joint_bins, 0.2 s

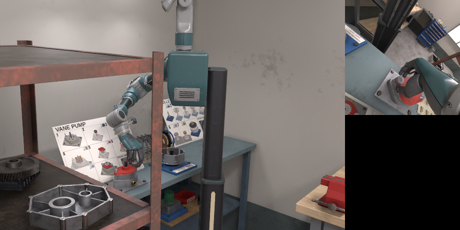R joints 56 41 -98 114 89 -63 -78, 260 -26 93, 2 0 -100, -82 57 -1, 30, tips 15 24 124, 23 69 126, 6 69 126, -10 40 65, -21 39 59. Torso joints 898. Base. Camera 50 1605 706, 3 -97 -23, -100 -3 3

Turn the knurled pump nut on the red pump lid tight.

140 102 116 115 137 91 75 48 129 134 128 128 122 128 128 124 128 128 128 128 128 128 128 128 128 128 128
